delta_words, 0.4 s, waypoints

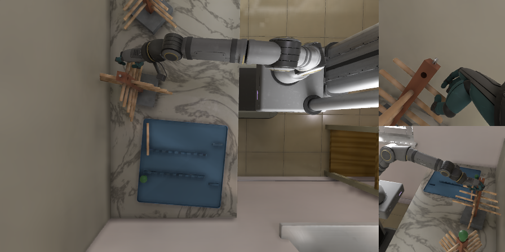R -196 796 189, -35 93 -14, -93 -32 17, 10, tips 15 23 91, 14 56 92, 5 36 61. Base. Camera 1106, 3 100 -3, 100 -3 0

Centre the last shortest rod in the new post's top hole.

R right 72 up 36 near 44 tipnear 3 ccw 3 tipright 1 open 1t500499500i500501500m500500501 B500500500
